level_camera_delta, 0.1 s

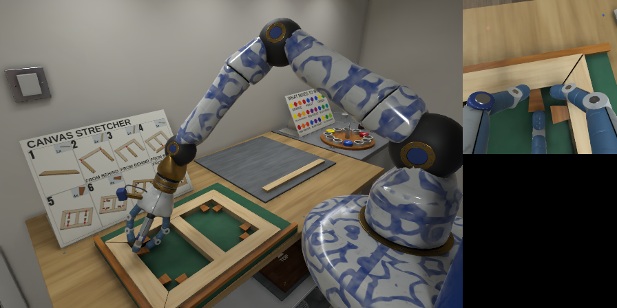R -237 477 531, -44 85 -29, -11 27 96, 34, tips 0 -23 146, 20 12 147, -25 13 148. Base. Camera 1325, -1 42 91, 100 2 0

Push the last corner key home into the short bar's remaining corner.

R497501499500500501485t500499500i500500500m508498498 B500500500
